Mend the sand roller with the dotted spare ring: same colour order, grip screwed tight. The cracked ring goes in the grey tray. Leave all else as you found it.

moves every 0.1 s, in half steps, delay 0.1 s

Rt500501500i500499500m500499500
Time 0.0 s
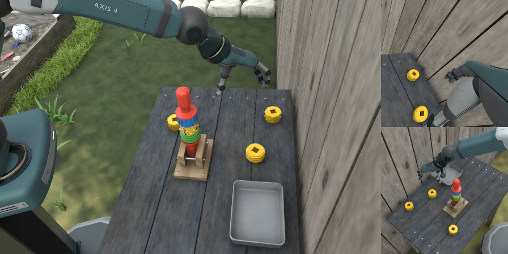C546 R517627406500600501597500523096t515488623i521606624m504606625e412539375

R499490497505510504500t500511501i500488501m500488500
R495474496514524509500i500493501
R491454490526546517500t500508501i500494501m500495500
R488434487538568526500t500501500m500501500
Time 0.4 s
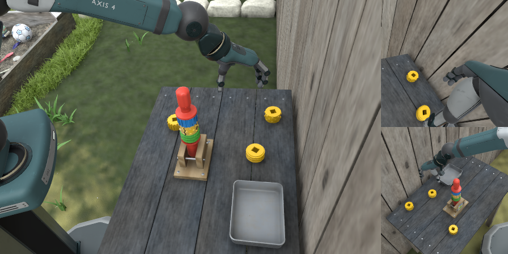C546 R515622405494599512600505506083t515498624i521597625m504596625e410537374

R480426485544584530500t500508501i500493501m500498500
R472430482544590532500t500501500i500497500
R466440482542592532500t500510501i500496501
R462450482538592532500t500499500i500503499m500499500
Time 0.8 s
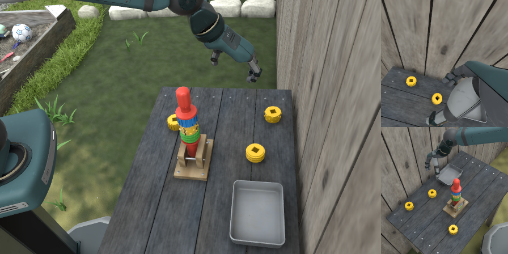C546 R510607403493587548581533451076t515502625i521593626m504594625e404534372

R455460482534594531500t500508500i500497500m500497500
R451468483530596530500t500501499i500500499m500495500
R446478485526594530500i500497499
R441486486522594529500i500498500m500496500
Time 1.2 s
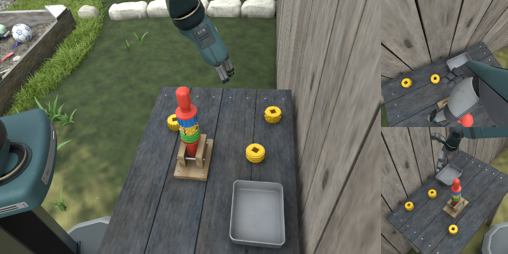C546 R502599401513576564532558425069t515507625i521592626m504591625e398531370

R439494487518594527500t500501500i500499500m500499500
R436500490514594528500t500512500i500493501m500496500
R435504492510592527500t500499500i500498500m500499500
R434506494504592525500t500497500
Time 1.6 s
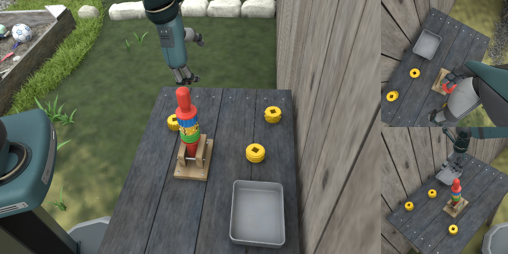C546 R488598398544574551461567437059t515512625i521586626m504587625e388528369

R443506495501578522500
R460506499499556516500
R479506499499532510500
R492502499
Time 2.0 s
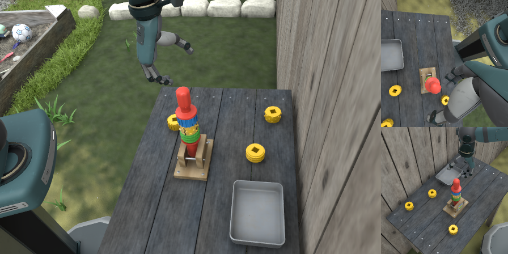C546 R479599396553579529430561462067t515506624i521588626m504588625e385527370

R498500499499502502500
hold
Rt500501500m500499500
R500516500t500504500i500496500m500496500
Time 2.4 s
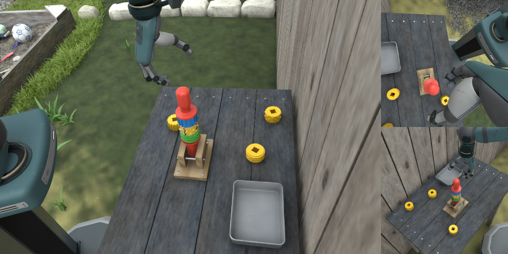C546 R479599396553580528429560462067t515506624i521588626m504588625e386527370

R499540497t500505500i500495500m500495500
R501566498i500491500m500495500
R501582498500502500500t500504500i500496500m500495500
R501580498t500504500i500496500m500496500
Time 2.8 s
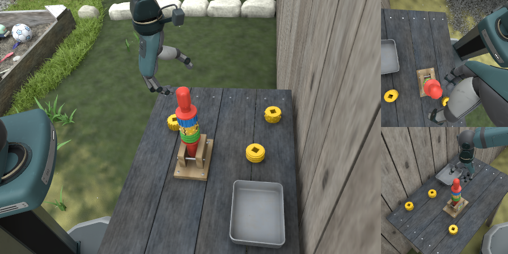C546 R479612396553580528429560463056t515510624i521581626m504582625e388528370

R501566498t500504500m500497500
R498542499i500497500
R498518499t500513499i500490499m500495499
Rt500505500i500496500m500498500
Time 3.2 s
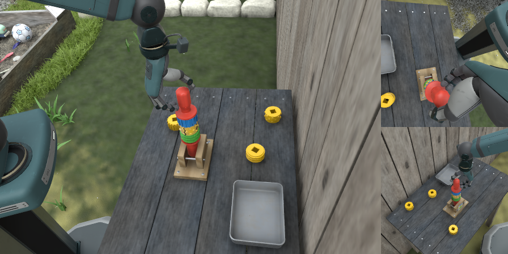C546 R479622396553580528429560463047t515516624i521577626m504578625e391529371

Rt500499500
Rm500489500
Rt500508499i500494499m500498500
R500500500t501522496i500486497m500495498
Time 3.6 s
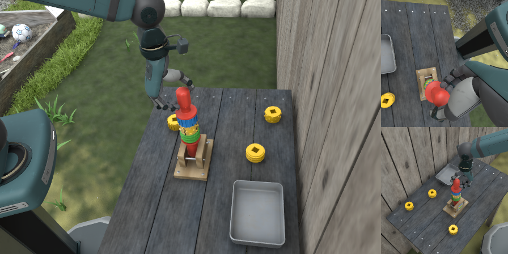C546 R479622395553580528429560463043t515515624i521574626m504572626e391529371

Rt503534491i499479494m500493497
Rt503533491m500491497
Rt503533490i499479494m500489497
hold
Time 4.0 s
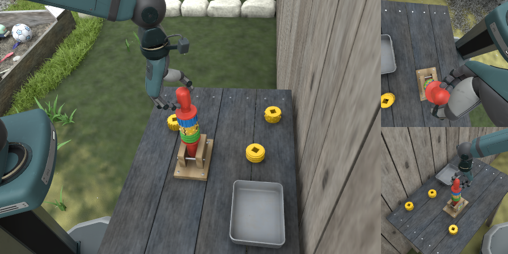C546 R479622395553580528429560463038t515519624i521572625m504573625e392529371

hold
R500500500501494498500
R501500496501466498500
R506500494501432498500
R509502493501404496500
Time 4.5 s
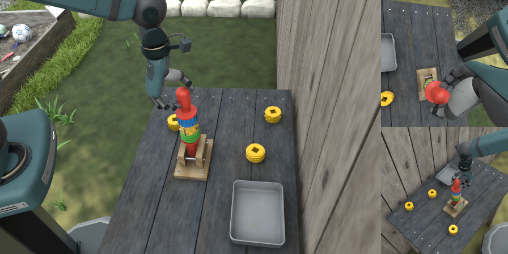C546 R479622396547581536436559451038t516519624i521572625m503573625e392529371

R513502494501388496500
R514502496501382496500
R515502499501380498500t500532490
R516502503501380498500
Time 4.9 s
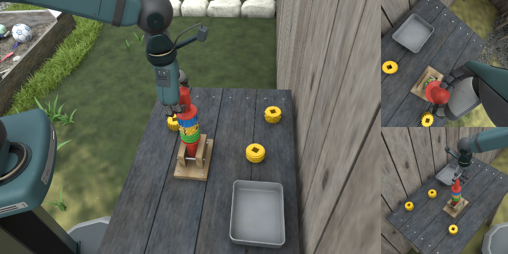C546 R480622395505580560492560420038t517519624i521572625m503573625e396530370

R514502507501380498500
R511502510501380496500
R509502512501382498500
R507502515500380500500
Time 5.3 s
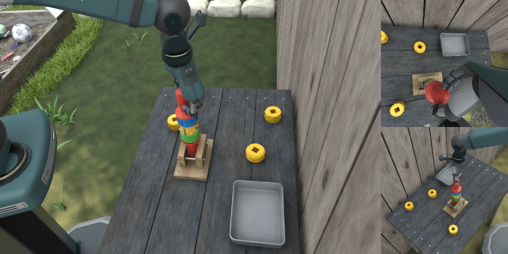C546 R481622395462580547550560438038t516519624i521572625m503573625e401533371

R503502516500380500500
R500502517500380500500
R497502516499380502500
R493502514499380502500
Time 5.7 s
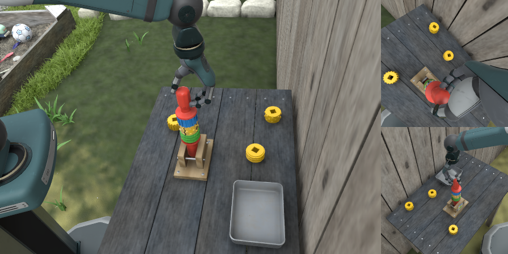C546 R481622396441581494580559508038t515519624i521572625m503573625e407536374

R491502514499382502500
R490504511499382504500
R487504508499380504500
R485502505499380504500
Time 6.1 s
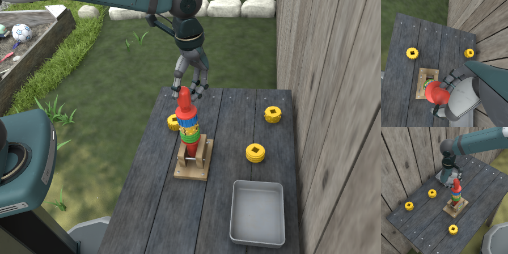C546 R480622397468580450545559567038t514519624i521571625m503573625e406536377

R484502503499380504500
R485504499499382504500
R487502495499380504500
R487502493499380504500
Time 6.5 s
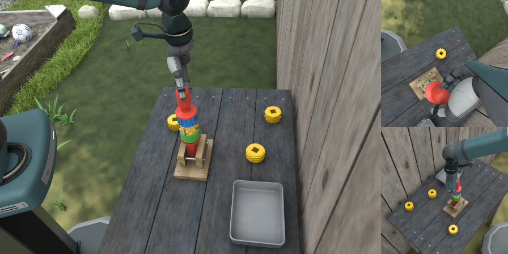C546 R479621397518580443477560577038t514519624i521572625m503573625e401533377

R489504490499380502500
R491502488500380500500
R494502487500384500500
R498502489500396500500
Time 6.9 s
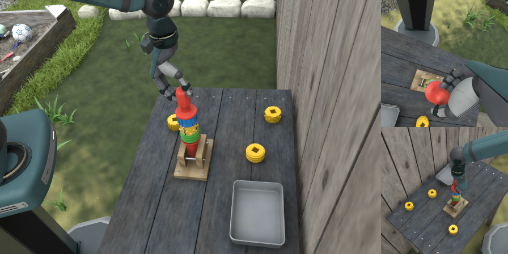C546 R479621396553580471430560538038t515519624i521571625m503573625e396531375

R500502489500412500500t502525494i499484496m501492498
R500504494500448500500t500509499i500495499m500497499
R501504498501482498500t500499500i500501500m500501500
Rt500497500i500504500m500504500
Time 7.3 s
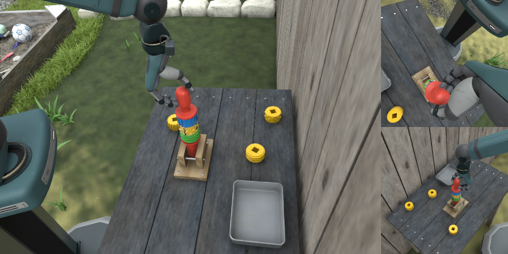C546 R479622396559580507420559490038t515518624i521571625m503572625e393529373

R500502500t500496499i500505500m500506500
Rm500503500
R500500500500506500500t500497500i500503500m500503500
R499500504500536500500t500499500i500502500
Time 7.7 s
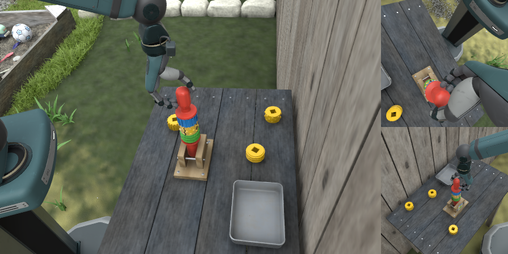C546 R479622396560580508421560490047t515514624i521576625m503577625e392529372

R499500508500570500500t500500501i500502500
R502500511500596500500t500502500m501501500
R504500512500610500500
R506500513500618500500
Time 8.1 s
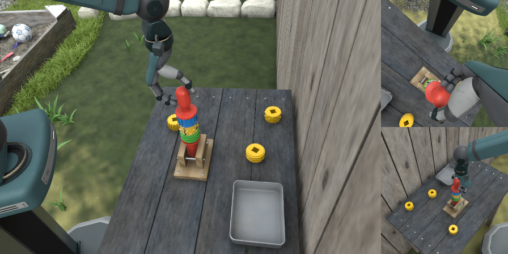C546 R479622396557580481424560525050t515513624i521578625m503578625e395530374

R509500512500620500500
R510500508500620500500
R511500504500620500500
R513500500500620500500
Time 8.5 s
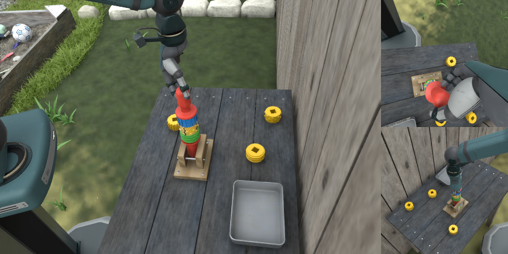C546 R479622397515580442479560577049t515514624i521579625m504579625e403534377

R513500500500618500500
R514500496501618498500
R513500494501618498500
R510500491500618500500
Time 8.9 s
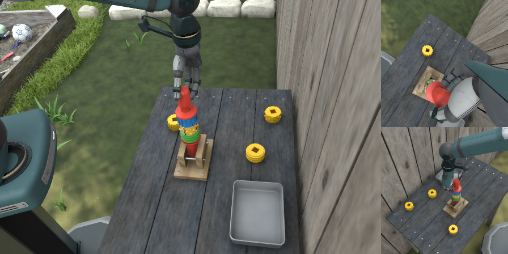C546 R480622397465580451546560565049t515514624i521579625m504579625e408536376

R508500490500620500500
R506500489501620498500
R502500488501618498500
R498500487500618500500
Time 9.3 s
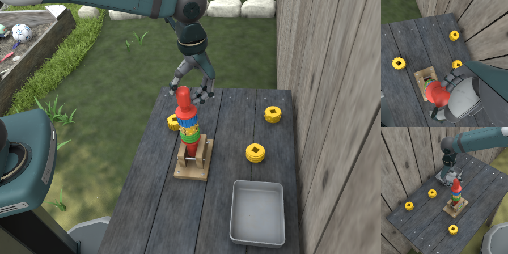C546 R481622397440580496580560505049t515514624i521579625m504579625e407535373

R498500487500618500500
R496498488500620500500
R491498488500620500500
R490500492500620500500
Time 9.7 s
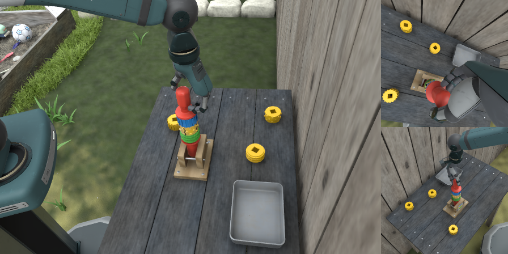C546 R481622396459580544555560442049t515514624i521579625m504579625e401532371

R489500494500618500500
R486500497500620500500
R485500499500620500500
R489500502500618500500
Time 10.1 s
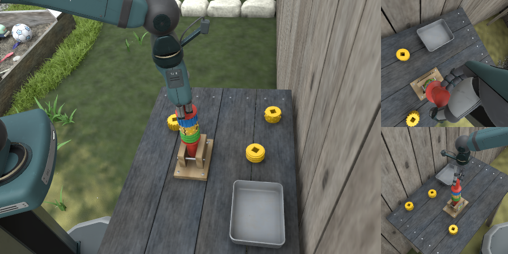C546 R480622395501580560499560420049t515514624i521579625m504579625e395530370

R490500505500616500500
R490500505500606500500
R494500506500588500500t500506500i500494500m500495500
R497500503499552502500t500503500i500499500m500500501
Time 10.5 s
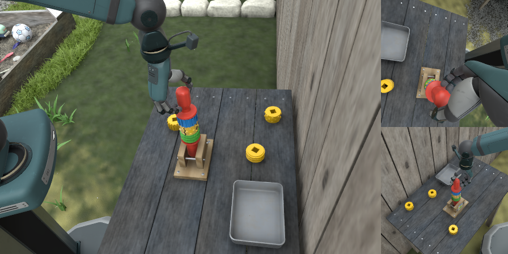C546 R479622395549579536436561453049t515514624i521579625m504579625e391529371

R499500502499518502500t501513499i499492500m500497500
Rt502523496i499487498m500494499
Rt503532491i499481495m500490497
hold
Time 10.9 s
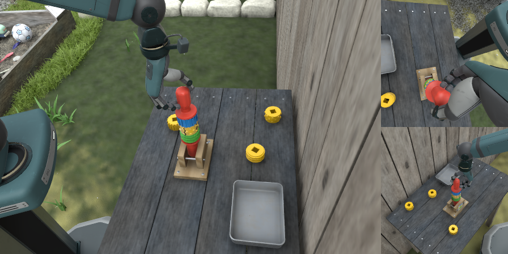C546 R479622396553580528429560463039t515519624i521574625m504574625e392529371

Rt503532490i499479494m500490497
Ri499480495
hold
R499502497501494498500
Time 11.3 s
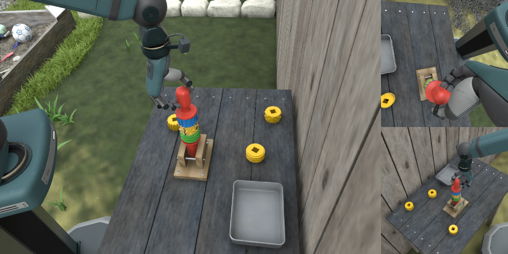C546 R480622396553580528429560463038t514520624i521573625m504574624e392529371

R499502496501464498500
R503502492501430498500
R507502492501404498500
R511502493501388498500
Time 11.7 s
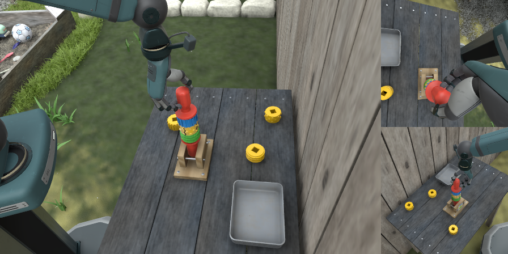C546 R480622396540580544445559441038t515520624i521573625m503574624e393529371

R513502494501380496500
R514502496501378496500
R515502501501378498500
R513502505501378498500
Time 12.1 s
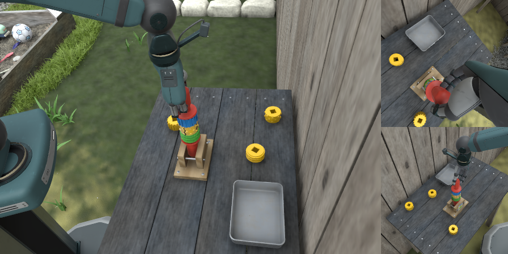C546 R480622396492580560509560421038t515520624i521574625m503574624e398531370

R513502507501380498500
R511502510501380498500
R508502513500378500500
R505502515500378500500t501531490
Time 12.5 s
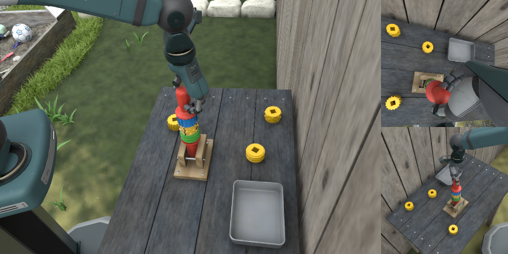C546 R481621396450580533567560457038t515520624i520574625m503574624e404534372

R504502514500378500500
R499502515499378502500
R497502514499378502500
R493502513499378502500
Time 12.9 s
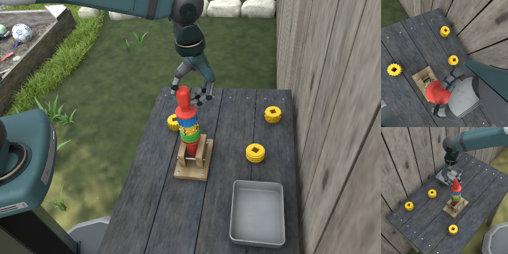C546 R481621397443580481576560525038t514520624i520573625m503574624e407536375

R492502512499380502500
R488502509499380504500
R487502506499378504500
R486502504499378502500
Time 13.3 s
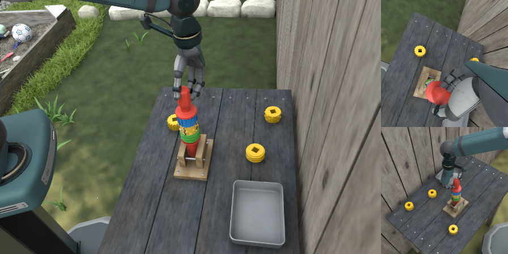C546 R480621397473580447538560571038t513520624i520573625m503574624e406536377

R487502502499378502500
R486502497499380504500
R487502495499378504500
R490502492499378502500
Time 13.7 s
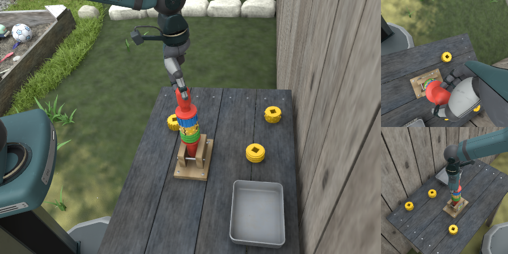C546 R479621397530580448461560570038t513520624i520573625m503574624e399532376

R491500490500380500500
R493500489500382500500
R497500490500392500500
R499500491500410500500t502525494i500485497m501493499
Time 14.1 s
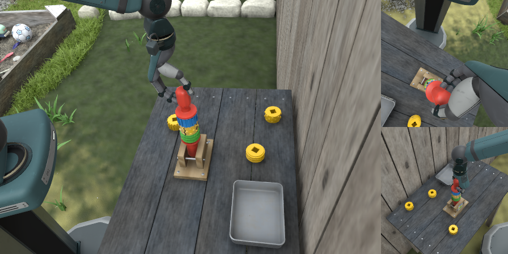C546 R479621396559580488422560516038t513520624i521573625m503574624e394530373

R498502495500446500500t500509499i500495500m500498500
Rt500499500i500501500m500501500
R498502499t499497500i499503500m500504500
Ri500504500m500505500
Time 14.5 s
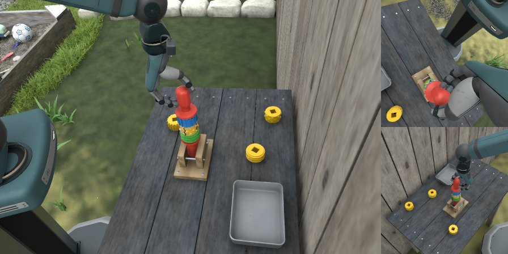C546 R479621396559580507420559490041t514517624i521574625m503573624e393529373

R500500500t500499500i500503500m500502500
R500500500501504498500t500498500i500502500m500501500
R499500504501534498500
R499500508500568500500
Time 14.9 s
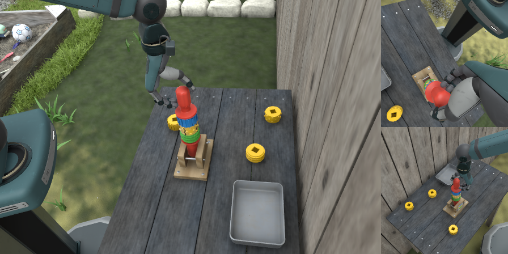C546 R479622396560580505420560494047t514514624i521577625m503577625e392529373

R502500511500596500500
R504500512500612500500
R506500513500618500500i500501500m500501500
R509500512500618500500t501500500
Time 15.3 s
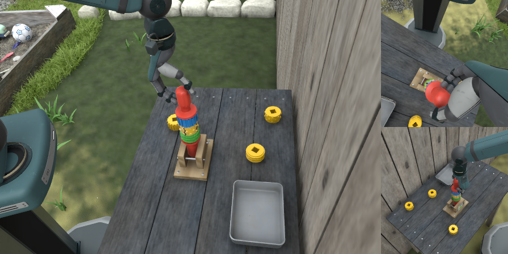C546 R479622396552580469432560541048t514514624i520577625m503577625e396531375

R510500508500620500500t501501500m501502501
R511500504500620500500
R513500500500618500500i501501500
R513500498500618500500
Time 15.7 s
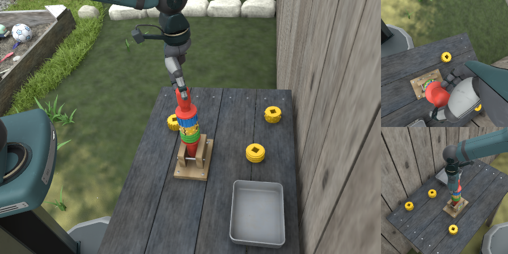C546 R480621397502580440496560580049t514514624i521578625m504579625e405535377

R514500496500620500500
R513500494500620500500
R509500493501620498500
R508500490501618498500t501500500
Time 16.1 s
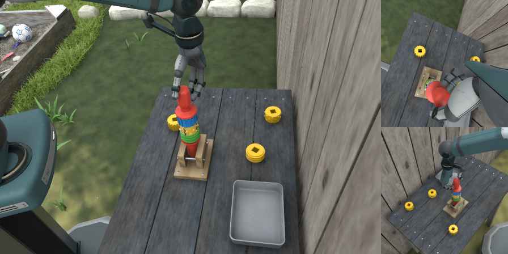C546 R480621397454579460559561553049t514514624i521579625m504579625e408537376

R506500489501618498500
R503500486500618500500
R498500487500618500500
R498498487500620500500
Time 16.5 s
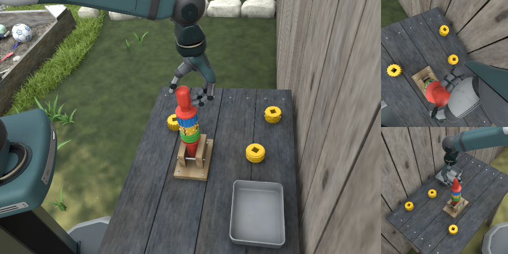C546 R481622396440580509579560488050t515514624i521579625m504579625e406535372

R496498488501620498500
R493500489500620500500
R488500492500620500500
R489500496500618500500
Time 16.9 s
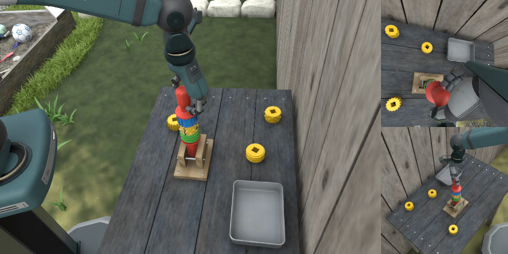C546 R481621396464580548548560436050t515514624i521579625m504579625e401532371

R488500498500618500500
R487500500500620500500
R487500502500620500500
R488500504500616500500
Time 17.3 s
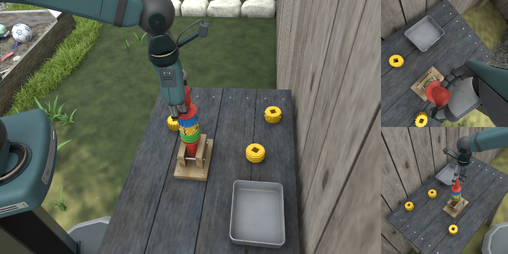C546 R480622395521580557473560425050t515514624i521579625m504579625e392529370

R490500505499604502500
R494500506499586502500t500506500i500494500m500494500
R497500503500552500500t500503500i500498500m500499500
R499500502500520500500t501513498i499492499m500496499
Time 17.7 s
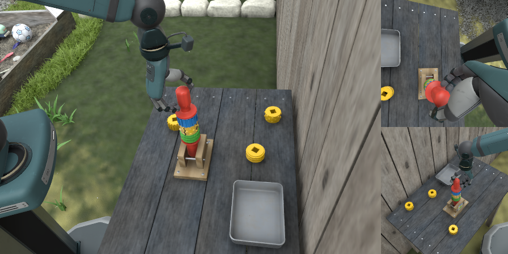C546 R479621395551580532433560457048t515515624i521578625m504578626e391529371

Rt502524495i499487498m500494498
Rt503532491i499481496m500490497
hold
Rt503532491i499479495m500489498
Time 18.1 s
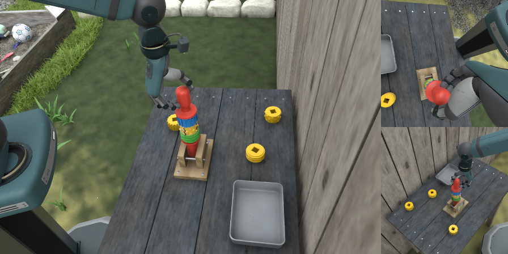C546 R480621396553580528429560463039t515520624i521574625m504574625e392529371

hold
Rm501489497
R499502497501492498500t503532490m501490497
R501502496501464498500
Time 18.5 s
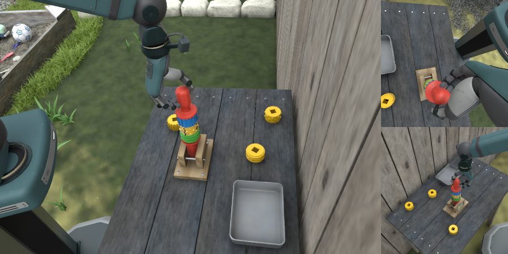C546 R479621396552580528429559462038t515520624i521573625m504573625e392529371

R505502493501432498500
R509502493501404496500
R511502493501386496500
R515502495501380496500
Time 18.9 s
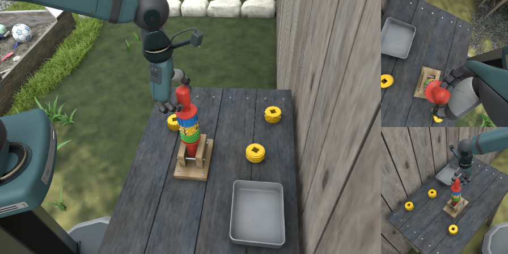C546 R480621395525580554466560427038t515520624i521573625m504574625e393529370

R515502499501378498500
R514502503501378498500
R513502505501380496500
R512502508501380496500
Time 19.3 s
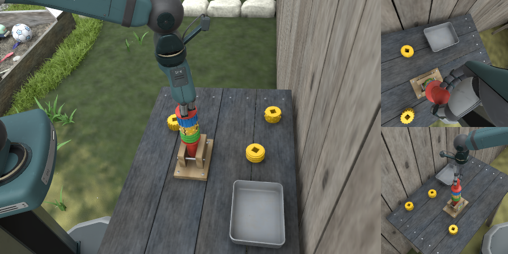C546 R480621396474580554534560428038t515520624i521573625m504574625e399532370

R511502510501378498500
R508502513500380500500
R505502515500380500500
R501502515499380502500
